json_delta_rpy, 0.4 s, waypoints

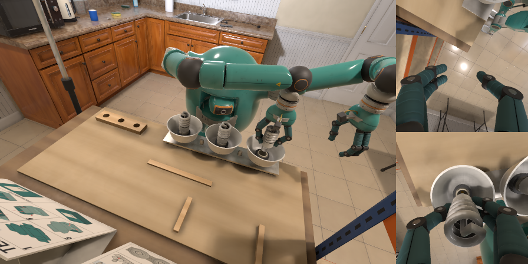R 326 220 1019, 0 0 -100, -17 -99 0, 33, tips 0 -25 145, 12 25 146, -12 25 146. L 315 435 1064, -1 0 -100, -94 -34 1, 55, tips 0 36 146, 12 -36 147, -12 -36 146. Base. Camera 878 64 1462, -74 -14 -65, -26 96 9

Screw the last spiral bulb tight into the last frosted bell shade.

{"right": {"position": {"x": 2.5, "y": -1.4, "z": -16.0}, "grip": 0.15, "thumb": {"thumb_x": 0.0, "thumb_y": 18.7, "thumb_z": -6.8}, "index": {"index_x": 0.0, "index_y": -16.4, "index_z": -4.8}, "middle": {"middle_x": 0.0, "middle_y": -15.4, "middle_z": -5.0}}, "left": {"position": {"x": -0.1, "y": -0.1, "z": 0.3}, "grip": 0.43, "thumb": {"thumb_x": 0.0, "thumb_y": 0.2, "thumb_z": 0.0}, "index": {"index_x": 0.0, "index_y": 0.3, "index_z": 0.0}, "middle": {"middle_x": 0.0, "middle_y": 0.4, "middle_z": 0.0}}, "base": {"forward": 0.0, "left": 0.0, "turn_left": 0.1}}
